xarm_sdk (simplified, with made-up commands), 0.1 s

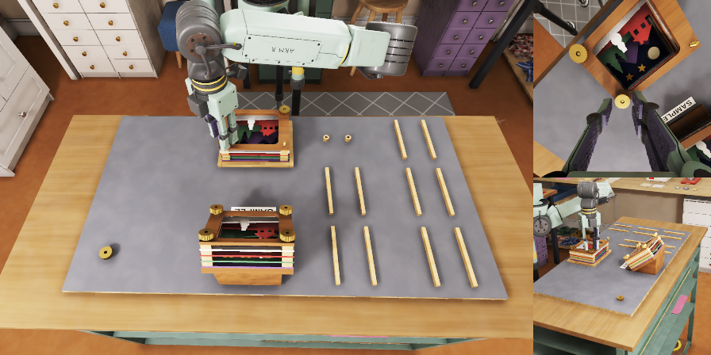R 536 -169 968, 0 0 -100, 81 58 0, 32. Base. Camera 997 -160 1508, -52 10 -85, 22 98 -2
arm.set_servo_cartesian([536.1, -169.3, 968.3, 179.8, -0.1, 125.4])
arm.set_gripper_position(230)
base.move(0.0, 0.0, 0.0)

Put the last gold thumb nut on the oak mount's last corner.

arm.set_servo_cartesian([551.0, -191.2, 987.3, 179.8, -0.1, 131.9])
base.move(-0.1, 0.0, 0.0)
